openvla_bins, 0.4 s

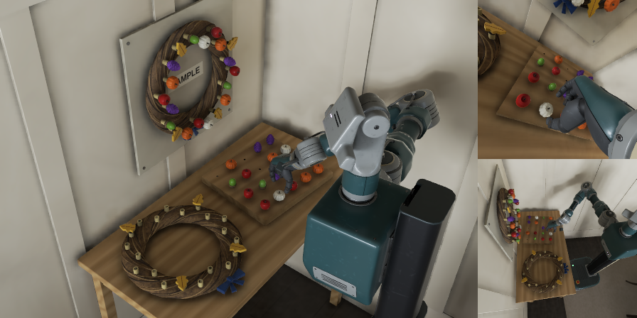R 132 80 1863, -3 78 63, -58 -53 62, 33, tips 15 14 124, 15 79 125, 6 44 74, -10 40 66, -21 39 60. Base. Camera 1317, 0 -78 -62

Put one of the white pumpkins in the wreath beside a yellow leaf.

128 149 144 130 128 128 86 128 128 128 128 128 128 128 128 128 128 128 128 128 128 128 128 128 128
